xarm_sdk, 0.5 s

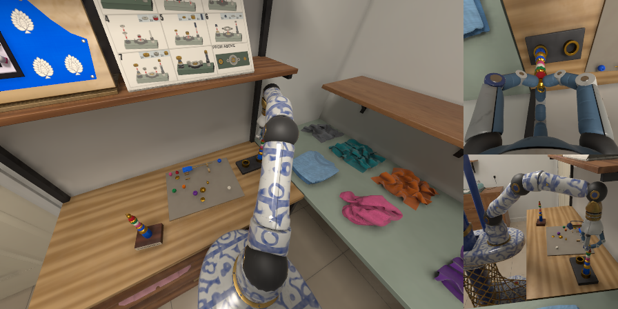R 544 -338 974, 0 0 -100, 64 77 0, 9, tips 0 -13 131, 11 6 132, -10 6 132. Base. Camera 14 115 1501, 65 -32 -69, -44 -90 0
arm.set_servo_cartesian([544.5, -338.4, 973.8, -179.9, 0.0, 140.3])
arm.set_gripper_position(51)
arm.move_thumb(0.0, -12.6, 131.3)
arm.move_index(10.9, 5.8, 131.5)
arm.move_middle(-10.4, 5.6, 131.7)
base.move(0.0, 0.0, 0.0)

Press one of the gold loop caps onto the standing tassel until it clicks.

arm.set_servo_cartesian([544.1, -338.1, 974.2, -179.9, 0.0, 140.3])
arm.set_gripper_position(0)
arm.move_thumb(0.0, -9.5, 129.2)
arm.move_index(5.5, 3.1, 127.6)
arm.move_middle(-5.1, 2.4, 127.6)
base.move(0.1, -0.1, 0.0)
